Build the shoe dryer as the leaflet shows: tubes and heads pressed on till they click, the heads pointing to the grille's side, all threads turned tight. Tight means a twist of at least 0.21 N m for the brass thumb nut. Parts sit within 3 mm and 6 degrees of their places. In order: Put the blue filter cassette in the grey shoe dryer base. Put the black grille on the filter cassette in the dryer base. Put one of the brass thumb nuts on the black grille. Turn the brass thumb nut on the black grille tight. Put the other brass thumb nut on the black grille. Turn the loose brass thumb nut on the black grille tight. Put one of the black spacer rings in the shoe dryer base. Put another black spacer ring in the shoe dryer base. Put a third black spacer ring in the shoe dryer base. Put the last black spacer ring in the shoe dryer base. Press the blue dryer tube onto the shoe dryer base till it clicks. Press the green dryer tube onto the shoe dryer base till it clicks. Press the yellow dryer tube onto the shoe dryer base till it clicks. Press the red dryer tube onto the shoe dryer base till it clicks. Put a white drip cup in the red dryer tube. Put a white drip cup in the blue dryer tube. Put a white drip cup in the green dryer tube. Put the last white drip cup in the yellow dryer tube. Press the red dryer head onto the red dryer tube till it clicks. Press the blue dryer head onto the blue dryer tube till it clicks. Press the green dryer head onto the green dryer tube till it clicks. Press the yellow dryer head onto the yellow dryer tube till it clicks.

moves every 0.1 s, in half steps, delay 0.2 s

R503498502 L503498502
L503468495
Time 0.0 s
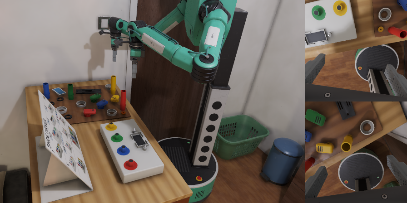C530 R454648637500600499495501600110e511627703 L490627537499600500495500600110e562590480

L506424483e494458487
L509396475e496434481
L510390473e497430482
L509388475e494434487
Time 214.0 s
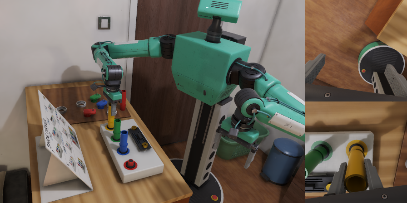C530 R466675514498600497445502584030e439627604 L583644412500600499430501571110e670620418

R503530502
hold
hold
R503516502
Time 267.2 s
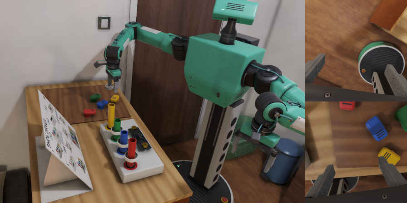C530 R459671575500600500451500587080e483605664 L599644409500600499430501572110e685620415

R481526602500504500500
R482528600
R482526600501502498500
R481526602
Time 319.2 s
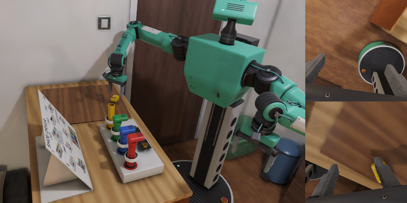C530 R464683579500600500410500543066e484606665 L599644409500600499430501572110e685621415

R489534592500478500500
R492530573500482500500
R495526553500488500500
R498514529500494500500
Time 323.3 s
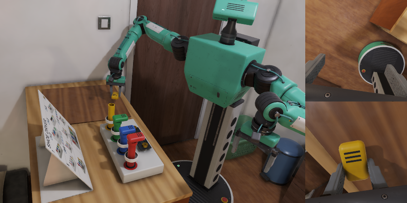C530 R461695597500600500400500503040e494599673 L599644409500600499430501572110e685621415

R505466447498462499500
R504466448498462499500
R504468448500462500500
R504468448500464500500
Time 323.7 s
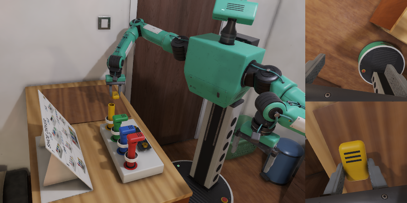C530 R462687583500600500404500471040e488603669 L599644409500600499430501572110e685621415

R504468448500464500500
R504468448500462500500
R504468448500462500500
R504468448498462499500
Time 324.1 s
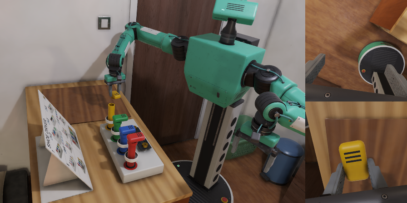C530 R462680572500600500416500445040e481607662 L599644409500600499430501572110e685621415

R504470448498464499500
R504468448500464500500
R505468447500462500500e464508449
R505470447500462500500
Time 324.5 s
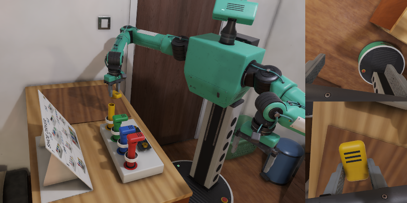C530 R463674560500600500435500424040e474612653 L599644409500600499430501572110e685621415

R504468448499462502500
R504468448497464501500
R504468448498464499500
R504468448500462500500
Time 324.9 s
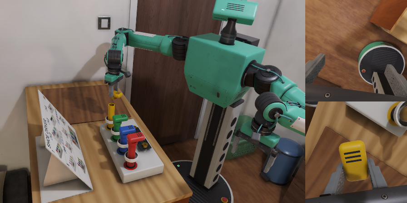C530 R464667548500600500460500408040e467613642 L599644409500600499430501572110e685620415

R504468448500462500500
R504468448500462500500
R504468448500464500500
R506470449500464500500
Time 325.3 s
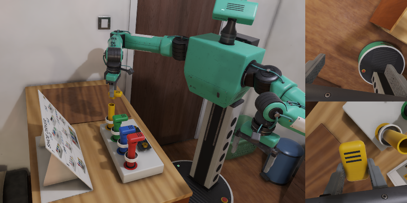C530 R464660536500600500487500401040e461615630 L599644409500600499430501572110e685620415

R504474448500462500500
R504484448498462499500
R504492448498464499500e488498440
R505502451500464500500e490500444
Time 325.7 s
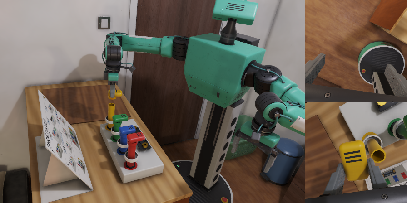C530 R465654524500600500516500401040e457615617 L599644409500600499430501572110e685620415

R503508457500468500500e493504455
R503506476499482502500
R501500494499494502500
hold
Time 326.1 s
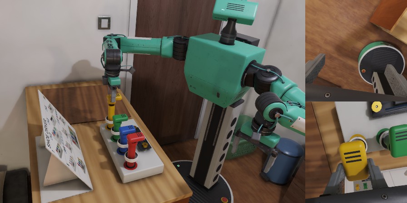C530 R466655514500600500540500408040e455615606 L599644409500600499430501572110e685620415

hold
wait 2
R501500503
hold
hold
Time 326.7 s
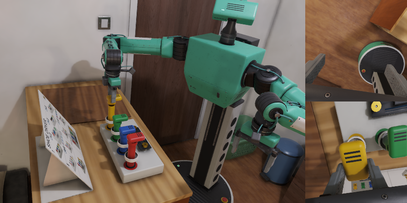C530 R466655514500600500541500409040e455615605 L599644409500600499430501572110e685620415

hold
R502502508493500496500
R503508511485500493500
R502510508485500493500
R501510506492500495500
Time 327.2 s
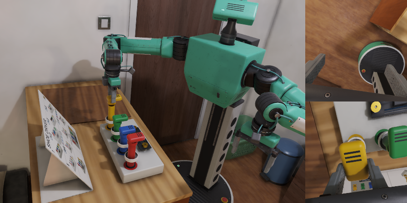C530 R466656514501600497541496409040e455615607 L599644409500600499430500572110e685620415

R501512503497500498500
R500510500
R503506499
R504504498
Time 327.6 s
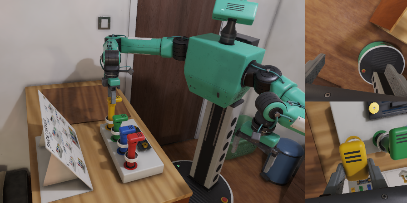C530 R466658515504600491541490409040e456617612 L599644409500600499430501572110e685620415

R504504498
R506502499
R506502499506500501500
R506502499511500505500
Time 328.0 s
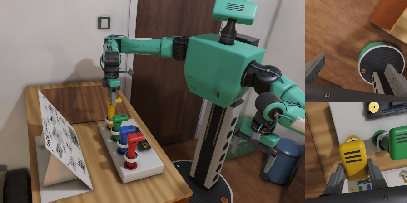C530 R466659515503600491541491409040e456617611 L599644409500600499430501572110e685620415

R504504500511498505500
R504504500510498504500
R503504502
hold
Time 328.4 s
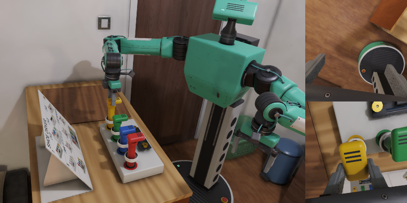C530 R466660514500600498541498409040e455617607 L599644409500600499430501572110e685620415

hold
R503506502
R503510502
R503516502
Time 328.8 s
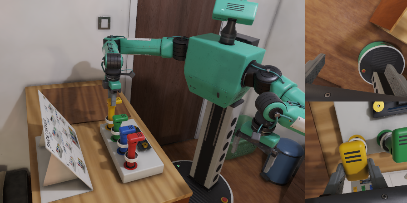C530 R466660514499600500541500409040e455617606 L599644409500600499430501572110e685620415

R503522502
R503528502
R503530502
R503528502
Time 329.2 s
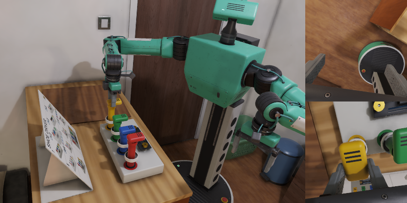C530 R466662514499600500541500409040e455618606 L599644409500600499430501572110e685620415

R503532502
hold
hold
R503516502
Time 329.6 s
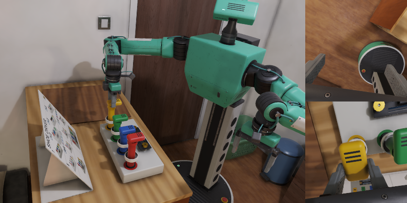C530 R466662514499600499541500409040e455618606 L599644409500600499430500572110e685621415

R503504502
R503498502
R503496502
R503494502
hold
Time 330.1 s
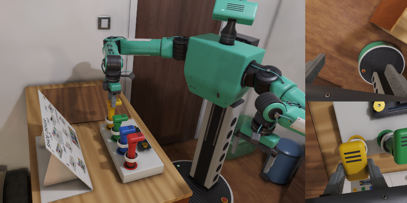C530 R466662514499600499541500409040e455618606 L598644409500600499430501572110e685621415

hold
R503494502501500498516
hold
hold
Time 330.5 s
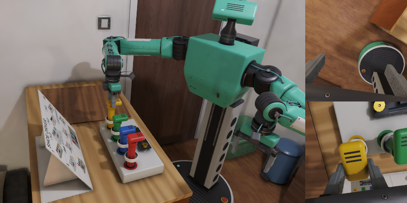C530 R466662514499600500541500409040e455618606 L599644409500600499430501572110e685620415

hold
hold
hold
hold
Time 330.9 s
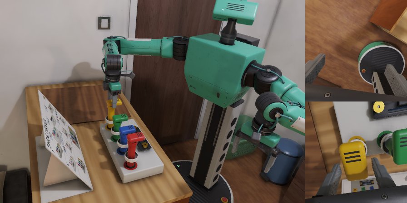C530 R466661514500600500541500409056e455618606 L599644409500600499430501572110e685620415

hold
R502474501
R500446496
R500436481
R501436465500500500540e494472454
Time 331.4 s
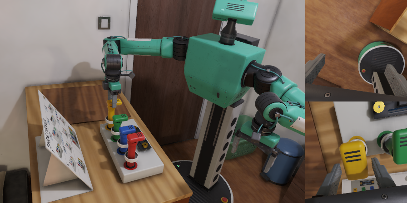C530 R466659514500600500541500409056e455617606 L599644409500600499430501572110e685620415

R500436448500502500540e494466437
R498434435500502500540e495448429
R500434432500500500524e500442425 Le497506498
R500432432e505434428
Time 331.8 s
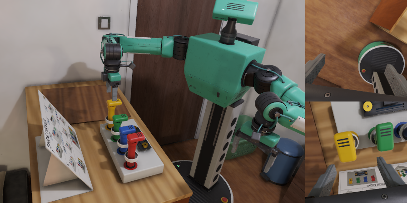C530 R466645507500600500541500409086e454611596 L599644409500600499430501572110e686620415

R500434432e511436426
R499434433499500502500e516434430
R498438435e519444432
R501440439e521454433
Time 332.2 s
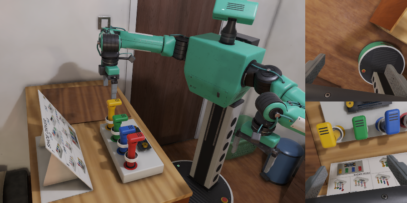C530 R466631491501600500541500409110e455597581 L599644409500600499430501572110e686620415

R500456451e521460444
R500466462e520460461
R499482483e512476477
hold
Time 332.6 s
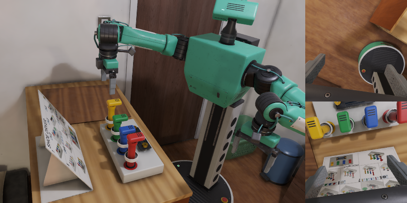C530 R466619477500600500541500409110e459586568 L599644409500600499430501572110e686620415

hold
R500500504
hold
hold
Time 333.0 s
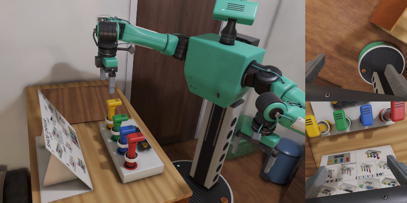C530 R465617475500600500541500409110e460582565 L599644409500600499430501572110e686620415

hold
hold
hold
hold
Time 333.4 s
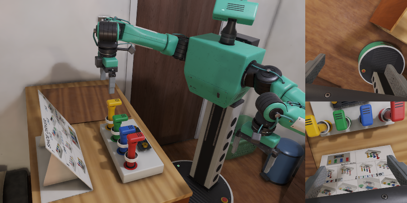C530 R466617475500600500541500409110e460582565 L599644409500600499430500572110e686620415

hold
hold
hold
hold
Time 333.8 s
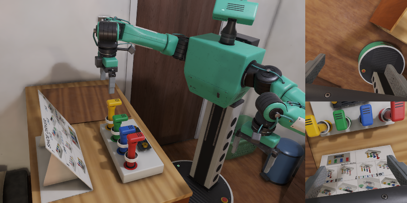C530 R466617475500600500541500409110e460582565 L599644409500600499430500572110e686620415

hold
